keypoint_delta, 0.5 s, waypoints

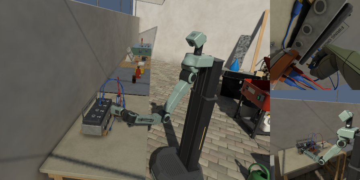R -132 698 1226, -4 1 100, -100 0 -4, 10, tips 19 39 149, 31 67 150, 8 68 150, -13 52 68. Base. Camera 870, 2 40 91, 100 -4 0

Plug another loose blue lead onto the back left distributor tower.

R498518502491501500510501501t503522493i498489496m499489495r500500500 B501500500
